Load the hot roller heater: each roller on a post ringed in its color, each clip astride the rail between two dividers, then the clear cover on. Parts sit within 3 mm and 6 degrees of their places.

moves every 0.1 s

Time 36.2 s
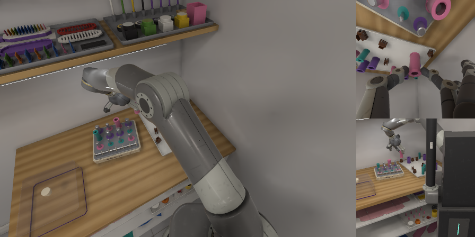C549 R439652410530586540426494567027t500472676i530613666m500522678r470611668e488561320

R456492478500487501500
R455493478500487501500
R455494478500486500500e488505493
R456496479500486500500
R461500482500488501500
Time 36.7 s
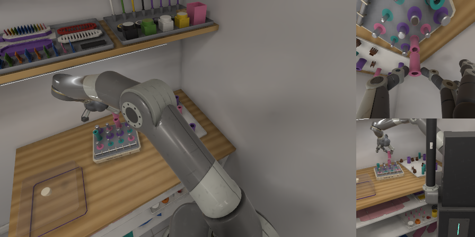C549 R413648398519586547411494546027t500472676i530611668m500522678r470611668e481563315

R467505483500490501500
R477508489500493500500
R488510494500496500500
R496507499
hold
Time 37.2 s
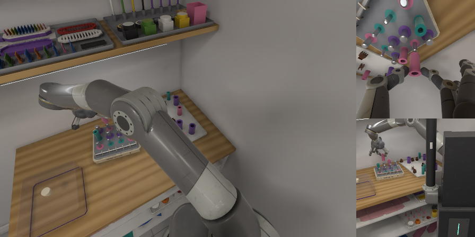C549 R400652391512586549406494533027t500472676i530611668m500522678r470611668e476567314

hold
hold
R500505500
R499510500
R499511500
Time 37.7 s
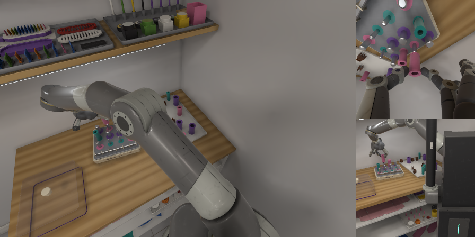C549 R399655391512587549406494533027t500472676i530611668m500522678r470611668e476568314

R500509500
R501510499
R501512500
R500517500
R500521500
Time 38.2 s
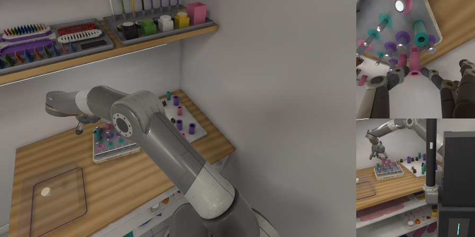C549 R399662391512587549406494533027t500472676i530611668m500522678r470611668e475570315

R500520499
R500515500
R500507500
hold
hold
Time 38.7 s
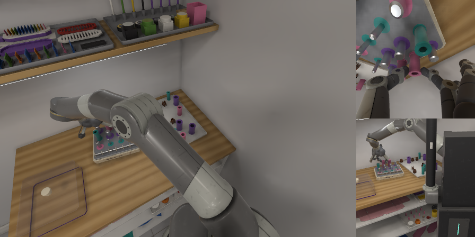C549 R399668391512586549406494533027t500472676i530611668m500522678r470611668e474573316

Rt500503499m500497499
Rt500501500m500499500
R500500500t500499500m500501500
Rt500498500m500502500
Rt500496500m500503500
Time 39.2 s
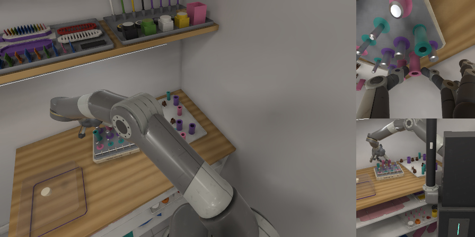C549 R399668391512586549406494533029t500471676i530611668m500524678r470611668e474573316

Rt500496500m500504500
Rt500498500i500504497m500505500r500504497
Ri500509494r500509494
Ri500511492r500511492
Ri500508493r500508493
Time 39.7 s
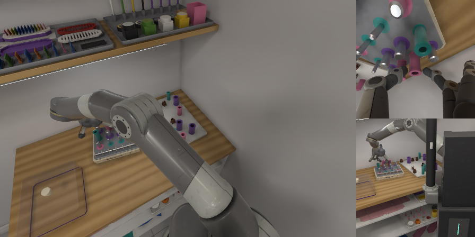C549 R399668391512586549406494533038t500468676i530621660m500529678r470621661e474573316

R501499500i500504496r500504496
R501490500i500504496r500505496
R504480502t500496500i500503497m500504500r500505496
R514475510500499501500i500503497m500505500
R526477519499498502500i500503497r500503497
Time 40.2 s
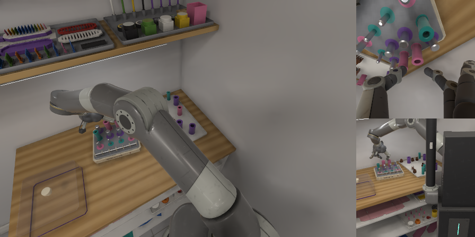C549 R402661393511586549406493532043t500466676i530619662m500532678r470623659e477568316

R535486526499498502500i500506495
R539495528499498502500i500507494e533484515
R540500529498497502500i500505496
R541500530498497502500i500503497
R541499529499497503500
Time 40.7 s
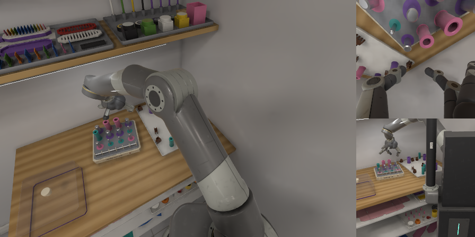C549 R422657408505588547404491527046t500464676i530623658m500534678r470624657e494560323

R540499529499497503500
R540499530499498503500
R540500529499498502500
R540501529498497502500
R539504528498497503500
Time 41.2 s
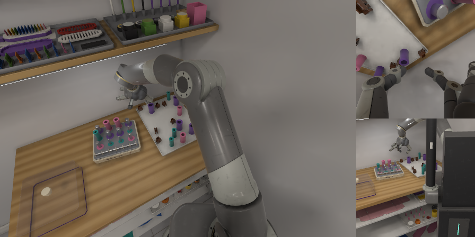C549 R447658426498589545403486522047t500464676i530625657m500534678r470624657e510557330

R532512523499498503500
R523519516
R512519509
R505515504500499500500
R501508501
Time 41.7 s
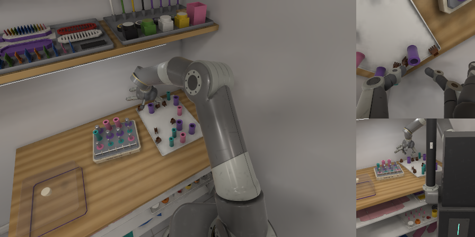C549 R455666433495590544403485520047t500464676i530625657m500534678r470624657e517561335

hold
hold
hold
hold
R500508500
R500516500
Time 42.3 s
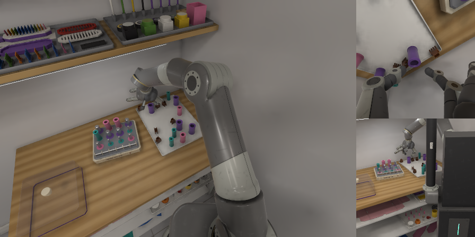C549 R455669433495589544403484520047t500464676i530625657m500534678r470624657e517561335

R500520500
R500519499t500504500m500495500
R500514499t500505500
R501509500t500505500m500495500
Rt500505500m500495500
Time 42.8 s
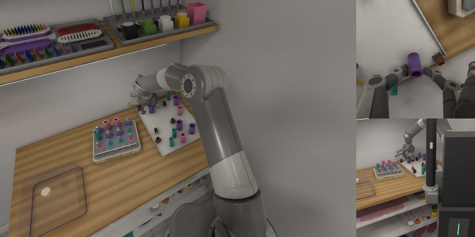C549 R455677433495589544403485520037t500469676i530625657m500529678r470624657e515565337

R500501500t500505500m500495500
R500500500t500505500m500495500
R500499500t500502500i500499501m500496499r500499501
R500489500t500502499i500494505m500495498r500494505e505496499
R498477499i500493506r500493506e506491496
R494464495500501500500i500492506r500492506e503485490
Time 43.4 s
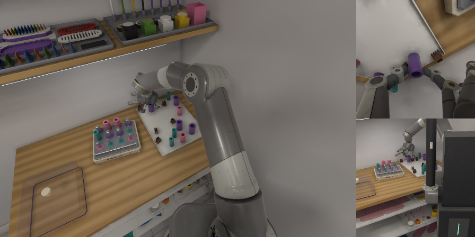C549 R455672432495589545403484520033t500470676i530620661m500527678r470620661e516563336

R486457490i500492506m500497499r500493506
R476459484500501500500t500503499i500493505r500494505
R468467479500501500500
R462477475500502500500r500501499
R459485473
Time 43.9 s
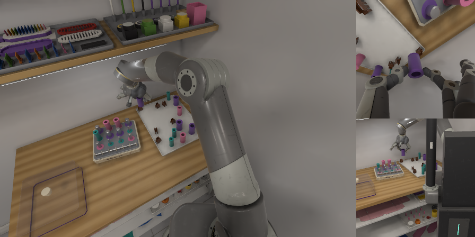C549 R441653423495589545404484522033t500470676i530612667m500527678r470613667e511555328

R458491472500501500500
R457494471500502500500i500499501r500499500
R456496471
R456496471500501499500r500497502
R457496471500502499500r500497502
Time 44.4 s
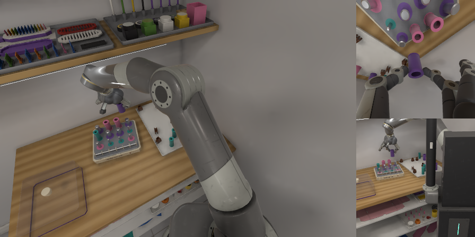C549 R417649407497589545404484525033t500470676i530611668m500527678r470613666e496557322

R457496471
R457498471500501500500
R458500472500501501500e473515491
R462504474500501501500e475516492
R468507478501501500500e476517492
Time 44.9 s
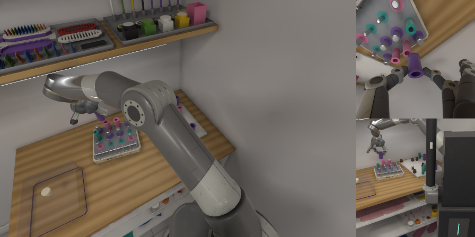C549 R394649391498590545405484528033t500470676i530611668m500527678r470611668e481565316

R478510485
R488511492500500500500
R496507497
hold
hold
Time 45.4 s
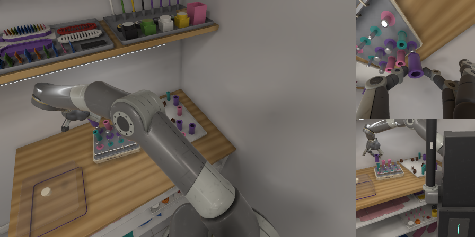C549 R387653387499589545405485528033t500470676i530611668m500527678r470611668e475569315

hold
R501504501
R501509500
R501511500
R501510500
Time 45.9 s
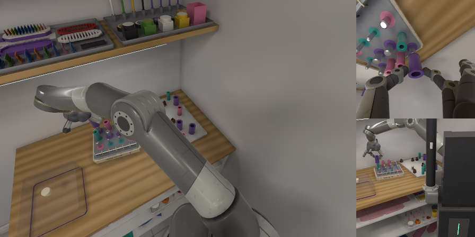C549 R387656387499589545405484528033t500470676i530611668m500527678r470611668e475570315

R500510500
R500512500
R500517499
R500521500
R500519500
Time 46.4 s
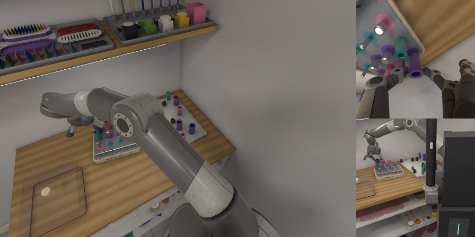C549 R387663387499589545405484528033t500470676i530611668m500527678r470611668e474573316

R501515500
R501507500
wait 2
R500499500
hold
R500500500t500501500m500498500
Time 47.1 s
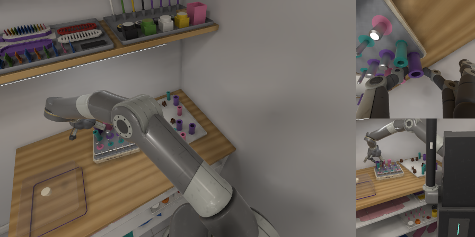C549 R387668387499589545405484528033t500470676i530611668m500527678r470611668e473575317

Rt500501500m500499500
Rt500498500m500502500
Rt500497500m500503500
Rt500496500m500504500
Ri500501499r500501499
Ri500507495r500507495
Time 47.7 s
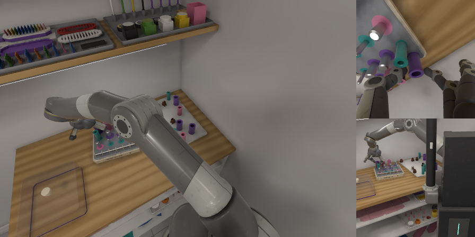C549 R387668387499589545405484528041t500466676i530611668m500531678r470610668e473575317

Ri500510492m500501500r500511492
Ri500510492r500510492
Ri500507494r500507494
R500495500i500505496r500504496
R500484500r500503498
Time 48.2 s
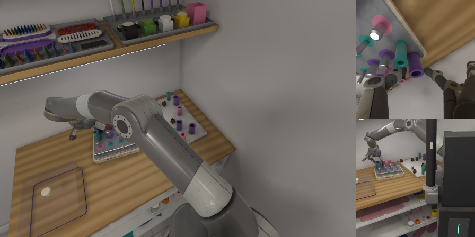C549 R387668387499589545405484528043t500466676i530623658m500532678r470623658e473574317

R507475500500501500500t500498500m500502500r500502499
R519472501500503500500
R533478504500504499500
R543490505501505499500
R549498505501506499500e528473501
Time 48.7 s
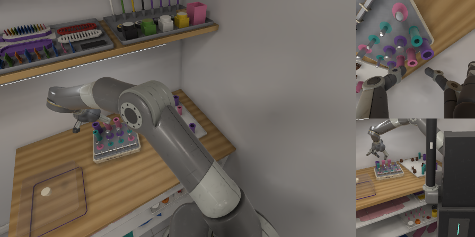C549 R400657388501589546407484533046t500464676i530624657m500534678r470625657e482562315

R550500504500506498500e528476501
R550500504500506498500
R550500504500506498500
R550500505500506498500
R550500505500507499500
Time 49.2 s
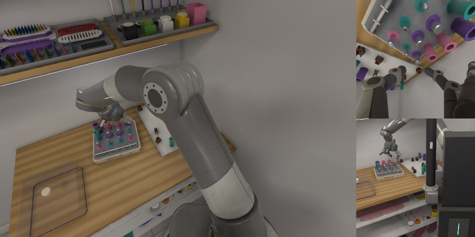C549 R426657391508588547410486542046t500464676i530624657m500534678r470625657e497549314

R550500505500507499500
R550500505500506498500
R550500504500506498500
R550500504500506498500
R550500505500506498500
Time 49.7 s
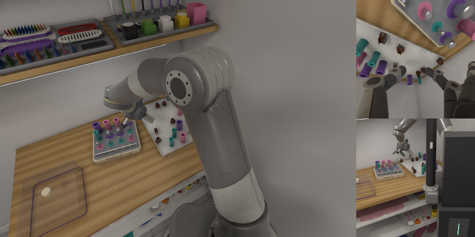C549 R454657393515587546416487552047t500464676i530624657m500534678r470625657e508541310

R550500505500507499500
R549500505500507499500
R550500505501506498500e519493496
R550500505501506498500e518493496
R550500505500506499500
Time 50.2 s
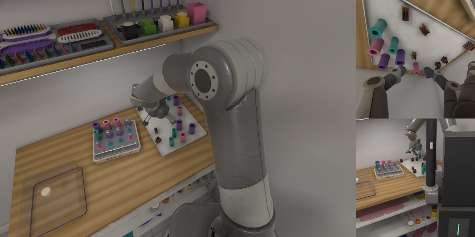C549 R484657396523586545423488562047t500464676i530624657m500534678r470625657e518536307

R543505504500505499500
R532516503500504499500
R519521502500503499500
R507519501
R501512499
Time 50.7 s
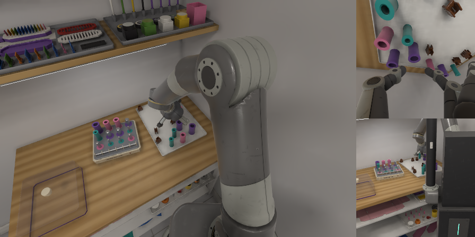C549 R499665398527586543427489567047t500464676i530624657m500534678r470625657e521537309

R500505499
R500501500
hold
hold
hold
R501508500
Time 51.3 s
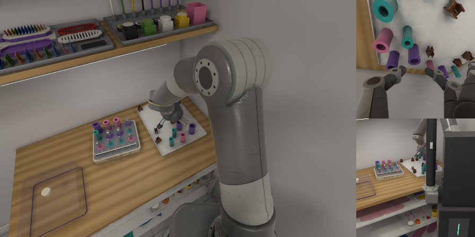C549 R499666398527586543427489567047t500464676i530624657m500534678r470625657e520537310

R501516501
R501520501
R500518500t500505500m500495500
R500514499t500506500m500494500
R500509500
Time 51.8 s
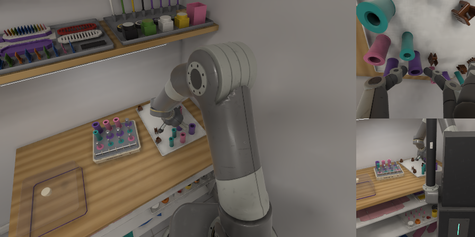C549 R500676398527586543427489567038t500468676i530624657m500529678r470625657e517541315

Rt500506500m500494500
R500501500t500506500m500494500
Rt500501499m500498499
R500499500t500503499i500497503m500495498r500498502
R498491500i500494505r500496504
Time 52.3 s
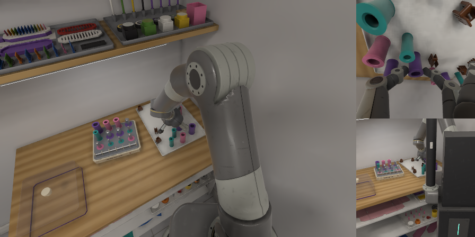C549 R499676398527586543427489567034t500470676i530623658m500527678r470624658e517542315

R494480499t500504499i500493505m500494499r500494505
R482472496500499500500i500495504r500495504
R470470493500497500500i500494505r500496503
R460476492500497500500i500494504r500495503
R454482491500497500500i500496503r500495504
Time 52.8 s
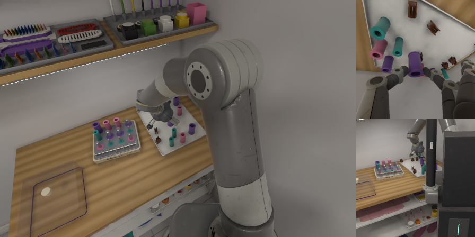C549 R487663395525586544425489565033t500470676i530614666m500527678r470616664e516537309

R453488491500496499500r500495504
R452491490500496500500i500499501r500496503
R452493490500496500500i500498501r500499501
R452494490500496500500
R451494490500496500500
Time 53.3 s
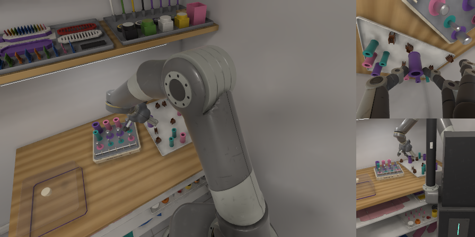C549 R460658390522586546420489559033t500470676i530611668m500527678r470613667e507540308

R451493490500496500500r500502498
R452494490500496500500e481512504
R452494490500496500500
R452493491500496501500r500498501
R452493490500496501500r500496502
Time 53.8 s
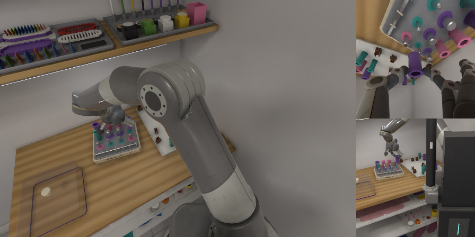C549 R431654384519586547416490553033t500470676i530611668m500527678r470613666e495547310

R452494490501496500500
R452495491501496500500
R457496491500496500500
R464498492500497500500
R474500495501498501500
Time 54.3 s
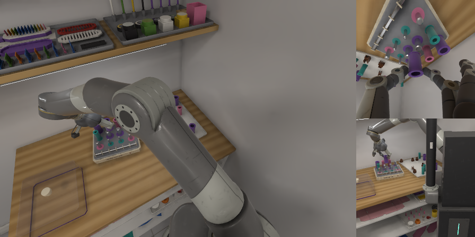C549 R409652379516586548413490548033t500470676i530611668m500527678r470610668e481557309

R483502497501498501500
R493501499
R499500500
hold
hold
R500504500
